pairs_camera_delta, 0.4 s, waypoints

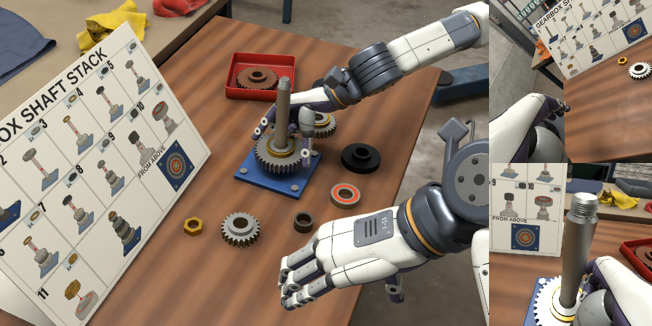R 67 -28 978, -33 89 32, -76 -45 47, 72, tips 15 -13 123, 15 106 124, 6 44 74, -10 40 66, -21 39 60. L 111 139 591, 0 73 69, 99 11 -11, 96, tips 15 12 123, 21 -106 124, 4 -106 125, -13 -107 122, -28 -104 102. Base. Camera 1435, 0 -73 -69

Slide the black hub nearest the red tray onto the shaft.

R: position x=-1 y=-3 z=-3 grip=-1 thumb thumb_x=+0 thumb_y=+3 thumb_z=+1 index index_x=+0 index_y=-2 index_z=+0 middle middle_x=+0 middle_y=+0 middle_z=-1 ring ring_x=+0 ring_y=+0 ring_z=-1 little little_x=+0 little_y=+0 little_z=-1 | L: position x=+0 y=+0 z=+0
